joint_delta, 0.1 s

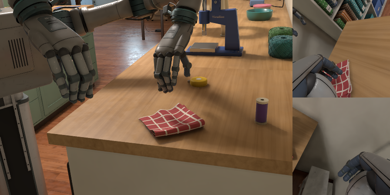R joints 135 26 60 88 84 69 -151, 610 -40 153, 0 0 -100, 99 17 0, 46, tips 15 17 122, 21 78 123, 4 78 123, -13 78 120, -27 80 107. L joints 112 59 78 84 -28 -97 -36, 557 258 80, 10 16 -98, -6 99 15, 76, tips 14 -2 122, 21 -92 122, 4 -93 123, -12 -93 119, -28 -93 103. Torso joints 675. Camera 1128 -291 354, -72 58 -37, 64 76 -6

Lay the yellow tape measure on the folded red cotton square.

R500500500500500500500499t500500500i500501500m500500500r500501500l500500500 L518560486541470537554500t500500500i500500500m500501500r500500500l500500500
